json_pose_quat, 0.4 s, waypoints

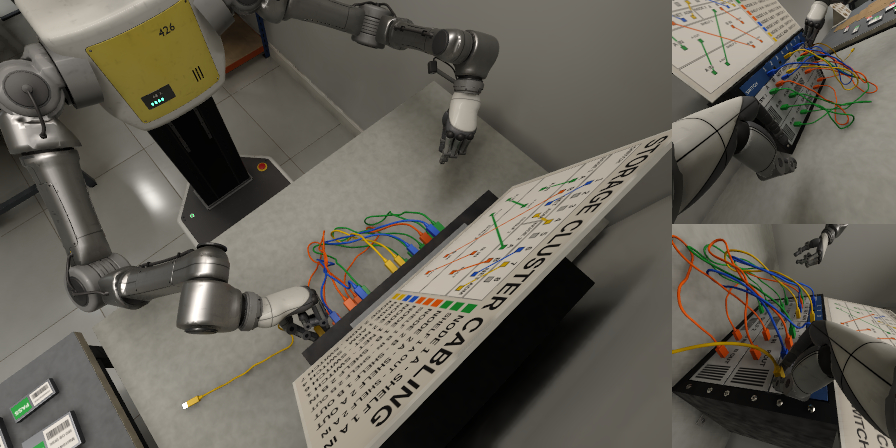R 751 -89 221, 71 6 -71, -3 100 6, 4, tips 16 36 134, 17 64 137, 7 49 68, -11 47 60. L 621 420 191, 13 -21 -97, -66 71 -25, 14, tips 15 -29 134, 17 -71 136, 7 -47 80, -11 -43 71. Base. Camera 828 -102 941, -29 24 -93, 65 76 -1
{"right": {"position": [0.751, -0.089, 0.221], "rotation": [0.382, -0.001, 0.924, 0.033], "gripper": 0.004, "thumb": [0.016, 0.036, 0.134], "index": [0.017, 0.064, 0.137], "middle": [0.007, 0.049, 0.068], "ring": [-0.011, 0.047, 0.060]}, "left": {"position": [0.621, 0.420, 0.191], "rotation": [0.023, -0.361, 0.924, -0.124], "gripper": 0.014, "thumb": [0.015, -0.029, 0.134], "index": [0.017, -0.071, 0.136], "middle": [0.007, -0.047, 0.080], "ring": [-0.011, -0.043, 0.071]}, "base": [0.000, 0.000, 0.000]}

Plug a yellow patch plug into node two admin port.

{"right": {"gripper": 0.012, "thumb": [0.015, 0.030, 0.134], "index": [0.016, 0.071, 0.135], "middle": [0.007, 0.046, 0.075], "ring": [-0.011, 0.044, 0.067]}, "left": {"gripper": 0.013, "thumb": [0.015, -0.030, 0.134], "index": [0.016, -0.071, 0.136], "middle": [0.006, -0.047, 0.080], "ring": [-0.011, -0.044, 0.071]}}
